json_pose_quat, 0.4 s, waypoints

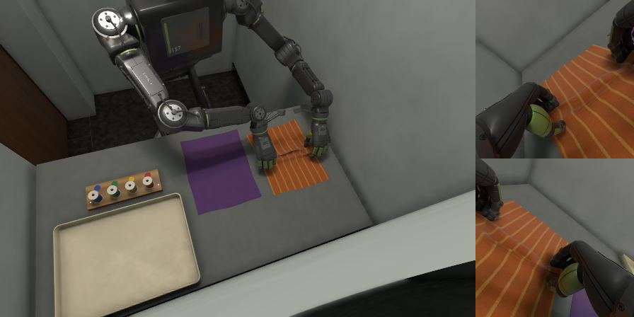R 520 127 797, 9 7 -99, 99 -13 8, 26, tips 13 26 124, 21 66 126, 4 67 126, -12 66 122, -28 68 109. L 561 314 797, 4 -9 -99, -96 28 -7, 31, tips 17 -22 125, 21 -69 125, 4 -69 125, -12 -68 122, -28 -72 110. Base. Camera 812 -273 1703, -35 29 -89, 50 86 9
{"right": {"position": [0.520, 0.127, 0.797], "rotation": [0.005, 0.751, 0.659, 0.055], "gripper": 0.026, "thumb": [0.013, 0.026, 0.124], "index": [0.021, 0.066, 0.126], "middle": [0.004, 0.067, 0.126], "ring": [-0.012, 0.066, 0.122], "little": [-0.028, 0.068, 0.109]}, "left": {"position": [0.561, 0.314, 0.797], "rotation": [0.010, 0.596, -0.801, 0.050], "gripper": 0.031, "thumb": [0.017, -0.022, 0.125], "index": [0.021, -0.069, 0.125], "middle": [0.004, -0.069, 0.125], "ring": [-0.012, -0.068, 0.122], "little": [-0.028, -0.072, 0.110]}, "base": [0.000, 0.000, 0.000]}

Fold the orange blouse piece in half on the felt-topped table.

{"right": {"position": [0.515, 0.129, 0.793], "rotation": [0.006, 0.751, 0.658, 0.055], "gripper": 0.018, "thumb": [0.015, 0.030, 0.125], "index": [0.021, 0.063, 0.125], "middle": [0.004, 0.062, 0.126], "ring": [-0.012, 0.063, 0.122], "little": [-0.028, 0.065, 0.109]}, "left": {"position": [0.555, 0.316, 0.794], "rotation": [0.011, 0.599, -0.799, 0.051], "gripper": 0.019, "thumb": [0.015, -0.029, 0.125], "index": [0.021, -0.063, 0.125], "middle": [0.004, -0.064, 0.125], "ring": [-0.012, -0.061, 0.122], "little": [-0.028, -0.063, 0.110]}}
